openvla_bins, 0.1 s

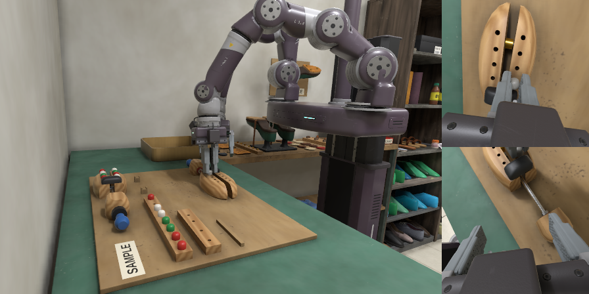R -15 18 990, 1 88 -48, -100 -1 -5, 94. L -32 64 840, 3 100 4, -92 5 -40, 14. Base. Camera 298, 3 -98 -19

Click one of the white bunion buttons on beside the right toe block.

128 128 128 128 128 128 255 128 131 129 128 128 128 0 128 128 128
